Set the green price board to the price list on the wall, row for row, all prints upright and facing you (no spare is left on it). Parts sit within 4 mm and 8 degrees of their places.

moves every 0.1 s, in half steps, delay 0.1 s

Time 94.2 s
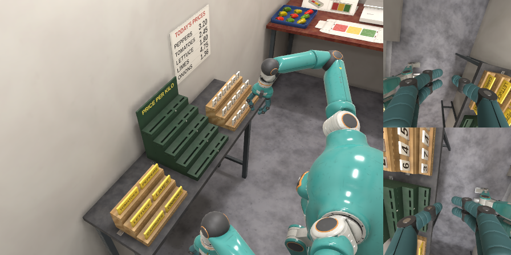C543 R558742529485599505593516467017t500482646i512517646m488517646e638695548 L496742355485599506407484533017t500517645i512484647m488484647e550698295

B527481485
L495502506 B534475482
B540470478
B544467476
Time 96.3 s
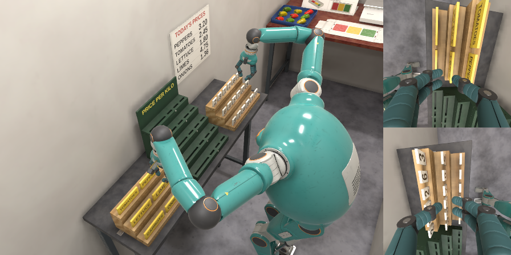C543 R552742598487599508585516449018t500482646i512517646m488517646e634695600 L456742439487599508415484551017t500518645i512484647m488484647e497699370

R515528510 L507532495
R527546514 L513544490
R535556517 L517550488500502500500
R535562520501502498500 L516556490
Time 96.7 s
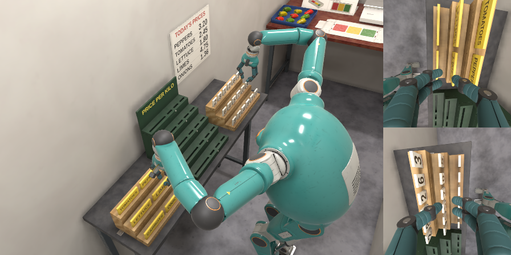C543 R555748599487599508585515449018t500482646i512517646m488517646e638697600 L457748438487599508415484551017t500518645i512484647m488484647e500697368

R530566517 L511558493
R524570514 L508558496
R521570512 L508558496
R518564509 L505558497
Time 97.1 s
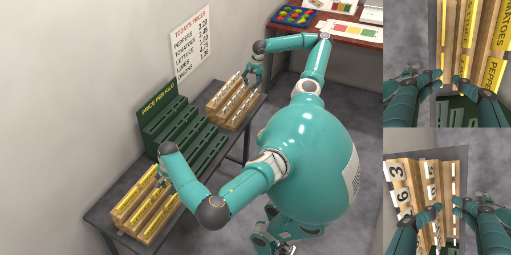C543 R562762603487599508584515449018t500482646i512517646m488517646e644700598 L460760436487599508416485552017t500518645i512484647m488484647e503695367

R514556508 L505554497500502500500
R508540506501500498500 L504540498
R504524501 L501524498
R500510500
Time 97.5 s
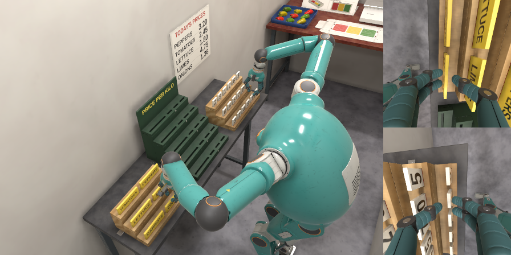C543 R565774605488599508584515449018t500482646i512517646m488517646e646701597 L461771436487599508416485552017t500518645i512484647m488484647e502696367

R500502500
L500500500
hold
R500502500t500504500i500496500m500496500
R500510500499502502500t500505500i500495500m500495500
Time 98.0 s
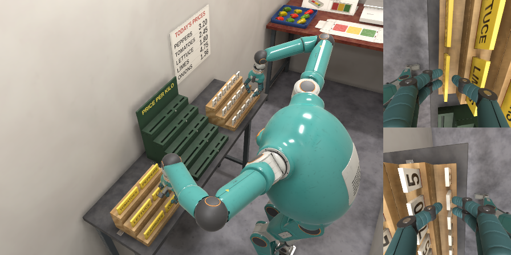C543 R565775605488599508585515449018t500482646i512517646m488517646e645701598 L461773435487599508416485552017t500518645i512484647m488484647e502696367

R500520500t500505500
R500524500t500505500i500495500m500495500
R500524500t500505500i500495500m500495500
R500520500t500505500i500495500m500495500
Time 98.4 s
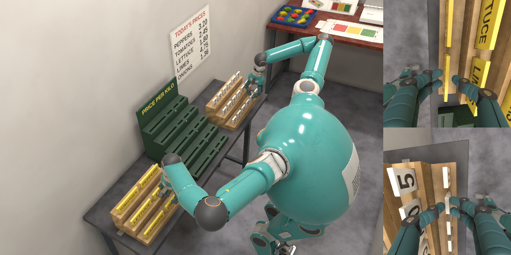C543 R565780605487599508584515448006t500488646i512512647m488512647e645701598 L461773435487599508416485552017t500518645i512484647m488484647e502696367

R500514500t500503498i500499499m500498499
Rt500508496i500496498m500496498
R500502500t500512494i500492496m500492496
R500492500t500513494i500491496m500491496
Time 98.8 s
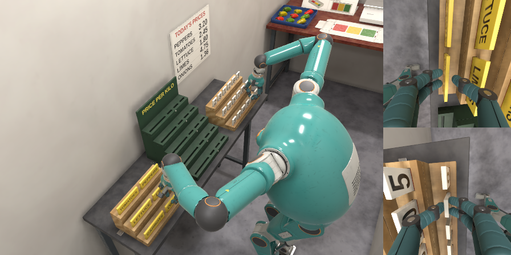C543 R565782605487599508584515448004t500489645i512511646m488511646e644701598 L461773435487599508416485552017t500518645i512484647m488484647e502696367

R500480500i500491496
R499466502m500491496
R498454499
R495442493498500499500
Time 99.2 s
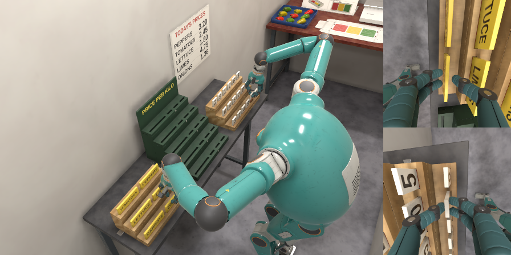C543 R565776605487599508584515448003t500490645i512510646m488510646e645701598 L461773435487599508416485552017t500518645i512484647m488484647e502696367

R490432484
R477432464498500496500
R464440443
R453456427
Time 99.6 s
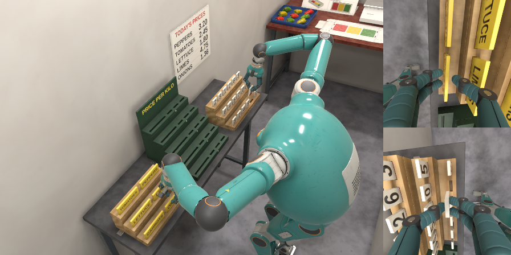C543 R562762599489599507584513448003t500490645i512510646m488510646e644699598 L461773435487599508416484552017t500518645i512484647m488484647e502696367

R448474420497500498500
R446488416e418474516
R446496416497500498500e412470511
R446500416498500496500e403470507
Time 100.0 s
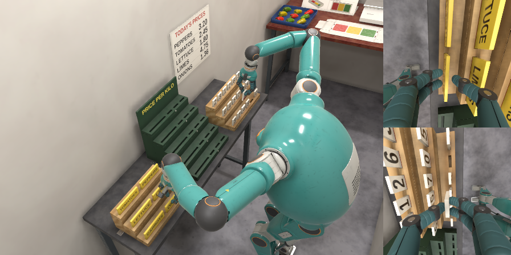C543 R551757582491599506584511448003t500490645i512510646m488510646e630696602 L461773436487599508416485552017t500518645i512484647m488484647e502696367

R448508415e401476503
R448512415497500498500e398478496
R448512418e399482489
R448514418497500498500e395484480
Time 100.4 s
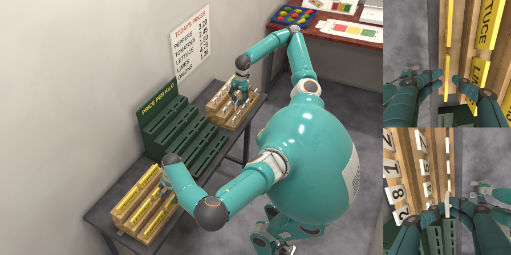C543 R539759563493600505585508447003t500490645i512510646m488510646e608690602 L461772436487599508416484552017t500518645i512484647m488484647e502696367

R448518418
R447516419498500499500
R448520418497500498500
R448520418e404500454
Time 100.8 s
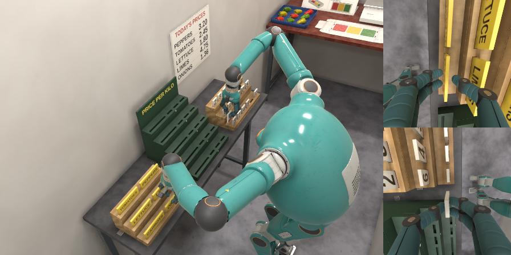C543 R528763545496600504585506447003t500490645i512510646m488510646e584687597 L461773435487599508416485552017t500518645i512484647m488484647e502696367

R448522418498500499500e407500446
R448522418498500499500e414504444
R450526419497500498500e418512439
R450526422e425518440
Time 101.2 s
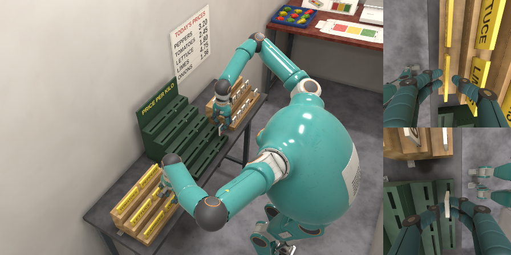C543 R517768527498600503585504447003t500490645i512510646m488510646e564688586 L461773435487599508416485552017t500518645i512484647m488484647e502696367

R453526427498500499500e434522442
R462524439498500499500e449516449
R471520453
R482516471497500500500
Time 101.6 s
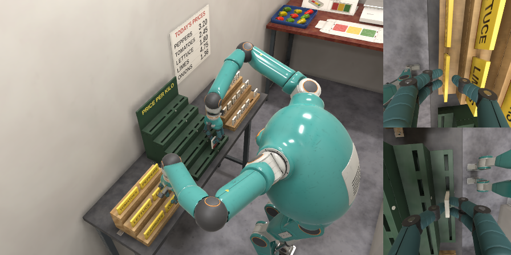C543 R508773512499600502585501447003t500490645i512510646m488510646e549692573 L460773435487599508416485552017t500518645i512484647m488484647e502696367

R491512485
R497506495
hold
hold
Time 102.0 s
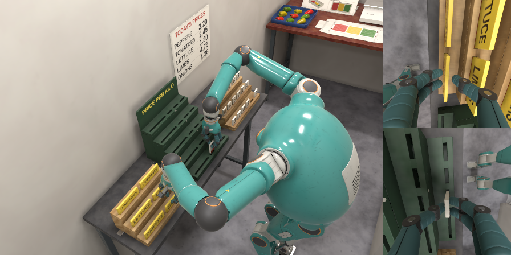C543 R506775509499600501585501447003t500490645i512510646m488510646e545694569 L461773436487599508416485552017t500518645i512484647m488484647e502696367

hold
R500508500503498502500
R501516498505498504500
R501522498503498502500
R501524498
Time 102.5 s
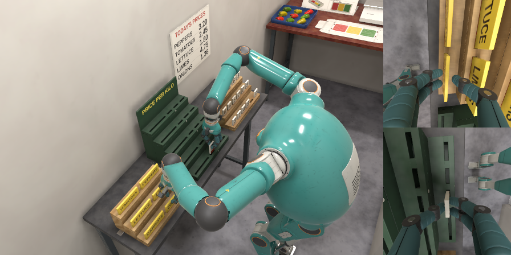C543 R506777509498600502585503448003t500490645i512510646m488510646e545694568 L461773435487599508416485552017t500518645i512484647m488484647e502696367

R500524500
R500520500
hold
hold
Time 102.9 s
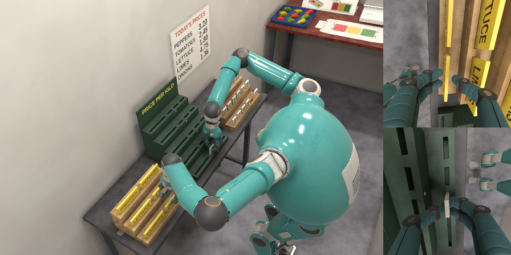C543 R506782509497600503585504448003t500490645i512510646m488510646e544697568 L461773436487599508416485552017t500518645i512484647m488484647e502696367

R500502500
hold
R500502500501500498500t500508496i500493497m500492497
R500500500t500503499i500498499m500497499
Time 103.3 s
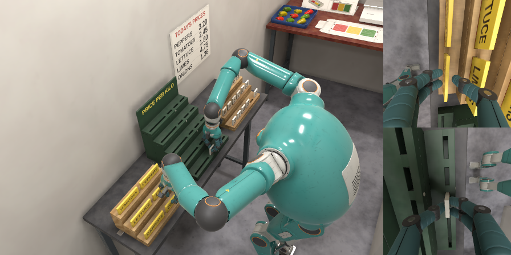C543 R506782509497600503585504448003t500490645i512510646m488510646e544697568 L461773435487599508416485552017t500518645i512484647m488484647e502696367

Rt500499500i500501500m500501500
Rt500498500i500502500m500502500
Rt500497500i500503500m500503500
R500498500t500496500i500504500m500504500
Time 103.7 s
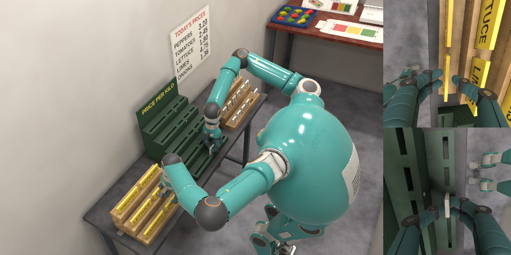C543 R506782509498600503586503448007t500488645i512512646m488512646e543697568 L461773435487599508416485552017t500518645i512484647m488484647e502696367

R500496500t500495500i500504500m500505500
R500484500e506482499
R503470502t500497500m500502500
R512458514500500503500
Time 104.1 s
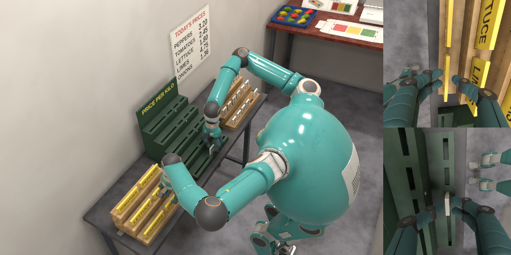C543 R506780509498600503586503448016t500483645i512516646m488517646e544696568 L461773435487599508416485552017t500518645i512484647m488484647e502696367

R522454530
R531466551502500504500
R540482565
R545490572503500502500e562484560
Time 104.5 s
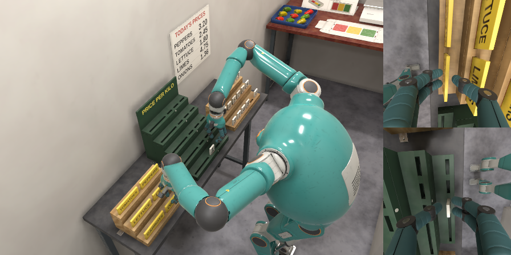C543 R511772517495600504585506448017t500482645i512516646m488517646e551690574 L461773435487599508416484552017t500518645i512484647m488484647e502696367

R547494573503500502500e564484554
R545496572503500502500
R544500573502500504500
R545504575502500504500
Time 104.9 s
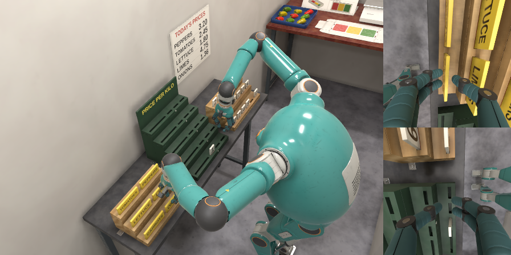C543 R521770533493600506585509448017t500482645i512516646m488517646e565688587 L461773435487599508416485552017t500518645i512484647m488484647e502696367

R545504572
R545508572503500502500e583502541
R543510571503500502500
R538512561503500502500
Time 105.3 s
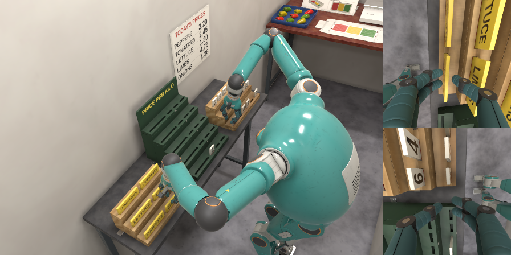C543 R531772549490599507585513449017t500482645i512516646m488517646e583689597 L461773435487599508416485552017t500518645i512484647m488484647e502696367

R531516548503500502500
R519518531
R509514517
hold
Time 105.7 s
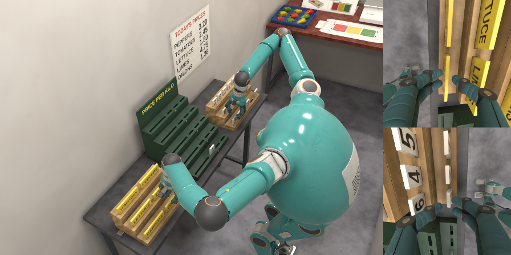C543 R537775559488599508585514449017t500482645i512516646m488517646e595692602 L461773436487599508416484552017t500518645i512484647m488484647e502696367

R500502503
R500500500
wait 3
R500510500500502500500t500504500i500496500m500496500
R500522500499502502500
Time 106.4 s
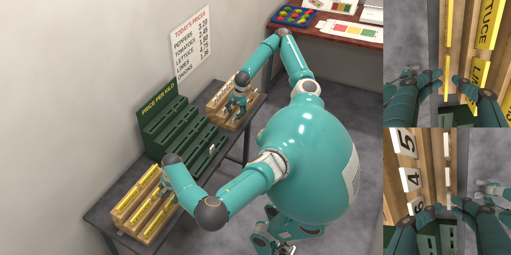C543 R537775559488599508585514449017t500482645i512516646m488517646e596693602 L461773435487599508416485552017t500518645i512484647m488484647e502696367

R501528498t500504500i500496500m500496500
R501526498t500504500i500496500m500495500
R500518500t500504500i500496500
R500512500t500504500i500496500m500495500
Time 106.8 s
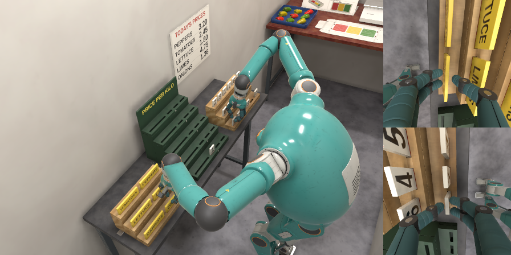C543 R537780559488599508584515448009t500486645i512512646m488512646e595695603 L461773436487599508416485552017t500518645i512484647m488484647e502696367

Rt500499500i500501500m500499500
Rt500504498i500497499m500497499
R500492500t500510495i500494497m500494497
R500478500t500513494i500491496m500491496
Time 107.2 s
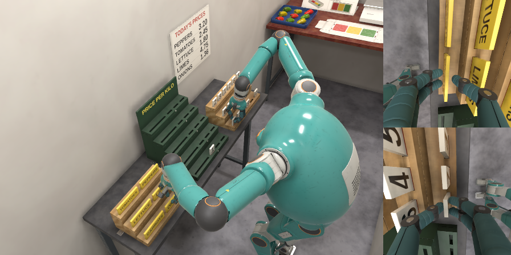C543 R537782559488599508584515448006t500487645i512511646m488510647e594696603 L461773435487599508416485552017t500518645i512484647m488484647e502696367

R499464502
R497458498m500491496e507474491
R485456478500500497500i500491497e480474487
R472460455498500496500e452476480
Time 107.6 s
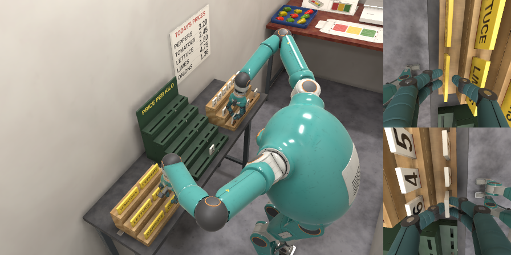C543 R537775559488599508584515448003t500490644i512510646m488510646e596693602 L461773435487599508416485552017t500518645i512484647m488484647e502696367

R457474435497500495500e423478469
R448490420495500493500e404484459
R445498415495500493500
R446504414497500495500
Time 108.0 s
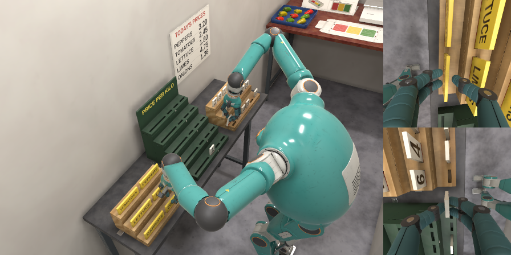C543 R528769546492599506585510448003t500490644i512510646m488510646e581688596 L461773435487599508416485552017t500518645i512484647m488484647e502696367

R448508418497500495500
R452514423497500495500e421508445
R460518438497500495500e437508450
R472520455
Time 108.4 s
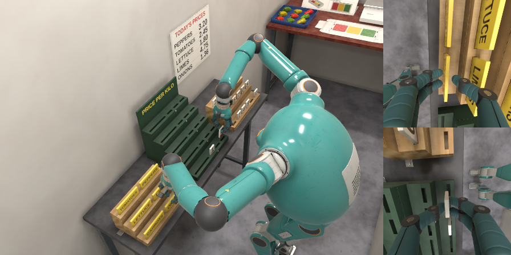C543 R517771528496600504585505448003t500490644i512510646m488510646e561689584 L461773435487599508416485552017t500518645i512484647m488484647e502696367

R483518473498500499500
R490514487
hold
R500502500499500502500
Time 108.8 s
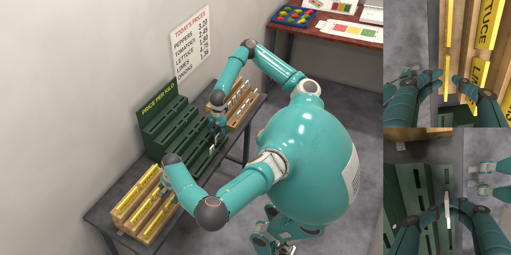C543 R513775520499600503585503447003t500490644i512510646m488510646e553692578 L461773435487599508416484552017t500518645i512484647m488484647e502696367

hold
hold
R499502502498500496500
R500504503495500493500
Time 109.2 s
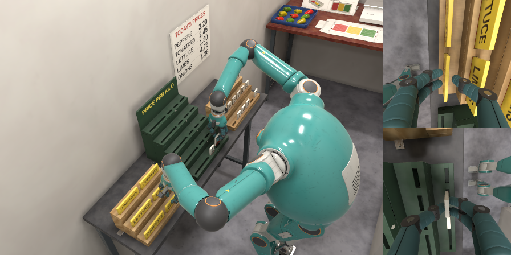C543 R513775520498600502585503447003t500490644i512510646m488510646e553692578 L461773435487599508416485552017t500518645i512484647m488484647e502696367

R500508503497500495500
R502510501
R500516500
R500522500
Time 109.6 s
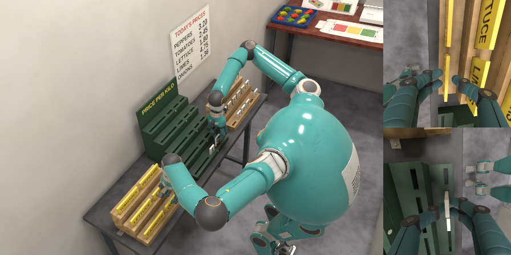C543 R513777521501600500585499447003t500490644i512510646m488510646e553694579 L461773436487599508416485552017t500518645i512484647m488484647e502696367

R500524500t500510496i500490495
R500520500
R500512500
hold
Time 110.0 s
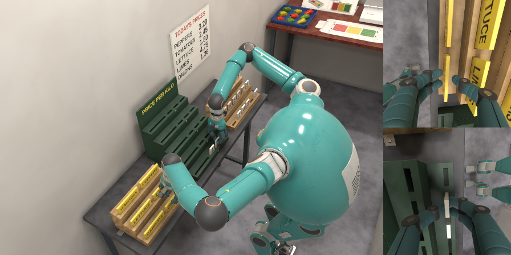C543 R513782521501600500585499447003t500489644i512509646m488510646e552696579 L461773435487599508416485552017t500518645i512484647m488484647e502696367

hold
hold
R500498500t500505498i500495498m500495498
Rt500499500i500499500m500499500
R500498500t500498500i500501500m500502500
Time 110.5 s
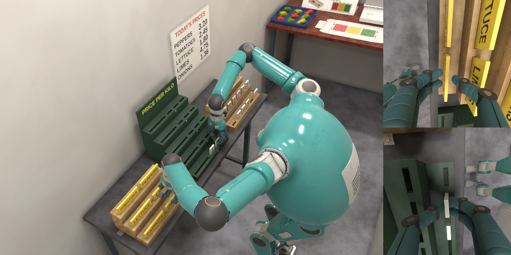C543 R513782521501600500585499447004t500489645i512510646m488510646e552697579 L461773435487599508416485552017t500518645i512484647m488484647e502696367

Rt500497500i500503500m500503500
R500498500t500497500i500504500m500504500
R500496500t500497500i500504500m500504500
R501484498i500504500m500504500
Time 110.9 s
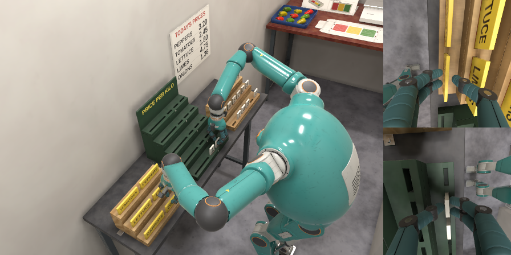C543 R513782521501600500585499447010t500485645i512513646m488513646e552697579 L461773435487599508416485552017t500518645i512484647m488484647e502696367

R502470501t500498500i500503500e508480499
R506456515502500501500m500502500e521470509
R511448532502500504500e535468517
R516454551502500504500t500499500i500501500e549476534
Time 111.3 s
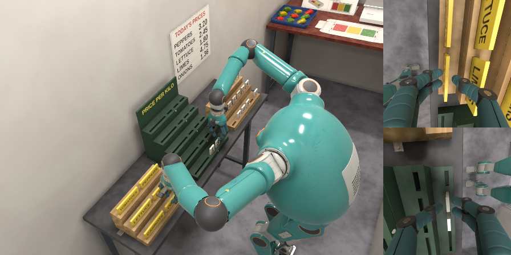C543 R514774523500600501585500447016t500483645i512516646m488516646e554693580 L461773435487599508416485552017t500518645i512484647m488484647e502696367

R518462568503500505500e562480544
R520474577503500505500t500499501e566488545
R519474579505500507500e570488543
R520480580505500507500e570496541
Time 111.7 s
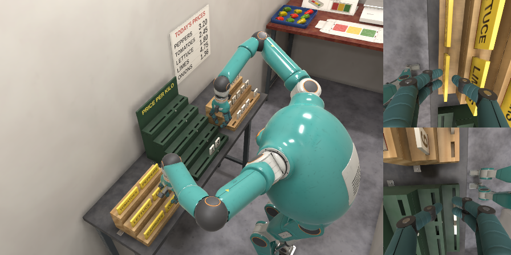C543 R518766538496600503585505447017t500482645i512517646m488517646e567688588 L461773436487599508416485552017t500518645i512484647m488484647e502696367

R521482583505500507500e569500535
R521488583505500504500e569506535
R520492580503500505500e567506528
R518498568503500505500
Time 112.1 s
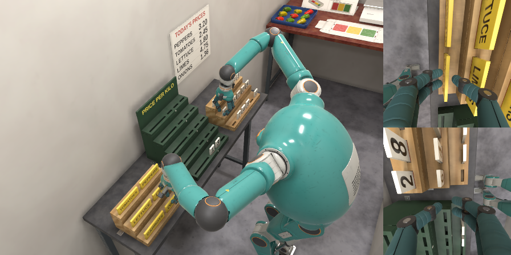C543 R522763556491599506585510448018t500482646i512517646m488517646e583688597 L461772436487599508416484552017t500518645i512484647m488484647e502696367

R515506555505500504500
R510512536503500502500 L500500500
R505512519502500501500
R499508507
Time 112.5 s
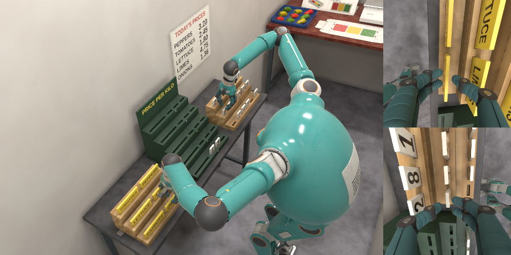C543 R525764566489599508584514448018t500482646i512517646m488517646e593690601 L461773436487599508416485552017t500518645i512484647m488484647e502696367

R499502502
hold
hold
R500510500502500501500t500506500i500496500m500495500 L496512502t500496500i500506500m500506500
R501522498 L493522502
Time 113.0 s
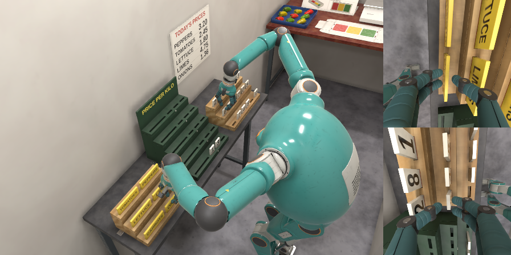C543 R525765567489599508584514448018t500482646i512517646m488517646e593691601 L461773436487599508416485552017t500518645i512484647m488484647e502696367

R498528499t500506500i500496500 L496528502t500496501
R498526499t500506500i500495500m500495500 L499526502t500496500i500506499m500506499
R500520500t500506500m500495500 L500518500t500495500i500506500m500506500
R502512501t500501500i500495500m500500501 L500512500t500499500
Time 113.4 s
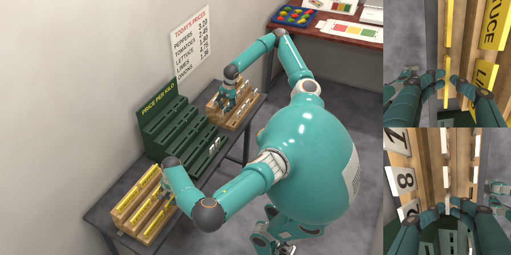C543 R524770566488599509584515448007t500488646i512513646m488512647e592693602 L460778436487599508416485552007t500513646i512489647m488490647e500699368

R502506501t500505497i500497498m500497498 Lt500495498i500503499m500503499
R500504500t500510494i500494497m500493496 L500504500t500489495i500506497m500506497
R500492500t500515493i500492496m500490495 L500492500t500485493i500508495m500508495
R500478500t500513494 L500480500
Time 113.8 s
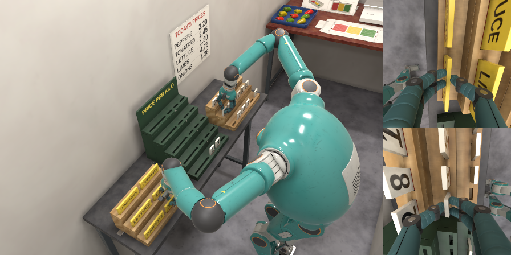C543 R525771566488599509584515448004t500490646i512511646m488511646e592693602 L460779436487599508416485552004t500513646i512491647m488491647e499699368

R500464500 L499466502t500486494i500510496m500510496
R498460496499500502500 L500458503
R494462475498500499500e490480490 L511456522m500511496
R492474453497500495500e467476481 L526460544501500496500
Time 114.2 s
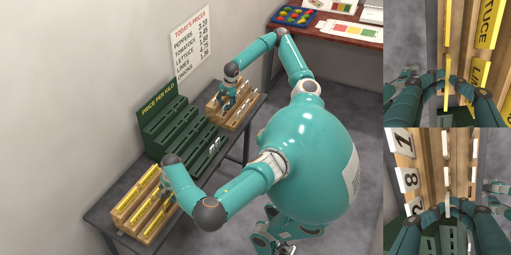C543 R524765566488599508584515448003t500491645i512511646m488511646e593691601 L460773436487599508416484552003t500511645i512491647m488490647e501697367

R490492436496500492500 L539472567501500493500t500488495i500512495m500512495
R489510430495500493500 L548486581499500492500
R489524430495500493500 L551496587499500492500e425564558
R491528431495500493500 L553498588499500492500
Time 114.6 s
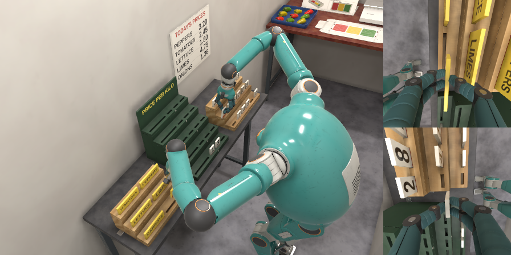C543 R523763554492600506585510448003t500491645i512511646m488511646e584688597 L468767449491599508416488552003t500511645i512491647m488491647e491706372

R492530433495500493500 L554500586499500492500
R491532434495500493500e441508471 L554506586501500493500
R491534444497500495500e445508469 L552510582501500493500
R494534457497500495500e457510476 L548512577501500493500
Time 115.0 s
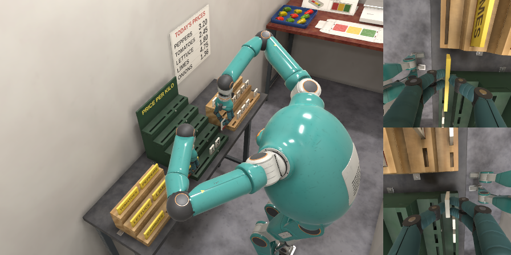C543 R521769539497600503585504448003t500491645i512511646m488511646e570689591 L480767468496600507415493552003t500511645i512491647m488491647e477718390

R497526475e476510488 L538516564501500493500
R499518489e487510494 L531520548
R499506494 L519516528500500497500
L509512515
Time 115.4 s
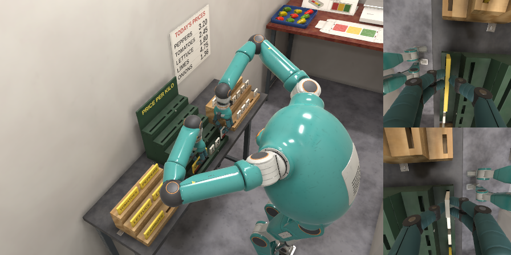C543 R520775532500600501585501447003t500491645i512511646m488511646e564691588 L488770482501600507415497552003t500511645i512491647m488491647e470725407

R500500500 L503506505501500498500
hold
hold
hold
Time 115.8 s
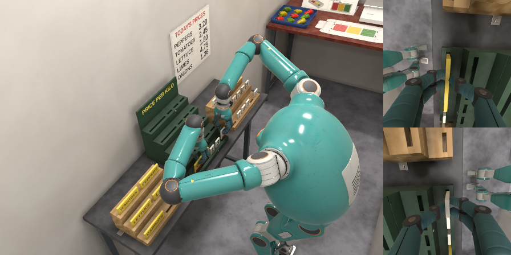C543 R520775532500600501585501448003t500491645i512511646m488511646e564692588 L490772484502600507415498552003t500511645i512491647m488491647e470727409

L497508500500502497500
R499502502503498500500 L497516500
R499502502504498501500 L497518500
R500502500 L498514499
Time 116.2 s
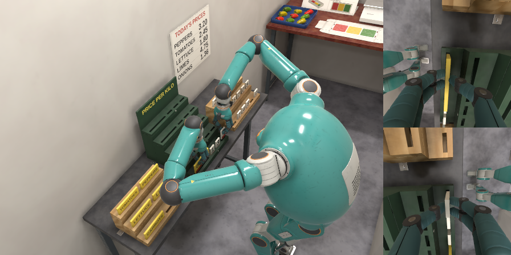C543 R520775532500600502585501448003t500491645i512511646m488511646e563692587 L489774484503600507415499553003t500511645i512491647m488491647e470728409

R500506500 L498510496
R500512500 L498508496
R500518500 L498510499497500500500
R500524500 L502514501493500502500
